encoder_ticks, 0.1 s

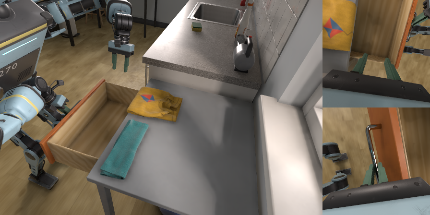R joints 104 27 -104 137 -142 77 23, 336 -19 726, 29 32 -90, 95 0 31, 12. L joints 147 46 -112 103 -65 71 -39, 520 191 910, 0 -26 -97, -100 0 0, 49. Torso joints 314. Base. Camera 931 -570 1437, -17 72 -67, 95 30 8
3235,2359,863,3610,435,2924,2308,12,3725,2571,779,3221,1311,2858,1601,49,314,0,0,2048

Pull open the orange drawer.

3221,2357,865,3624,435,2927,2328,0,3725,2572,779,3222,1311,2858,1601,49,314,0,0,2048
